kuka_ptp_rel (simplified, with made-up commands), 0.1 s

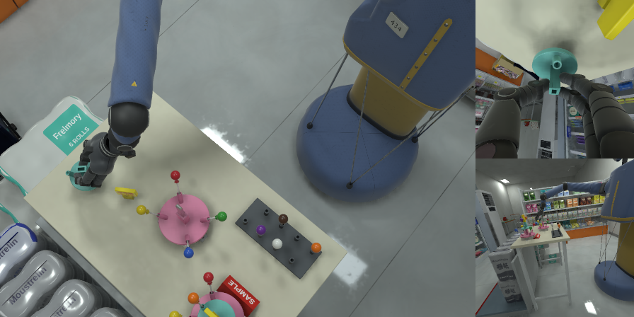R joints 113 40 -126 89 -68 -19 88, 970 -467 942, 44 -39 -81, 66 75 0, 12, tips 0 -18 176, 15 17 178, -15 16 178. Torso joints 619. Base. Camera 1018 132 2260, -26 -21 -94, -66 75 1

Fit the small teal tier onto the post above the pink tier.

PTP_REL {A1 0.53, A2 2.37, A3 2.02, A4 2.60, A5 1.64, A6 -0.17, A7 -6.69}
GRIP(0.0)
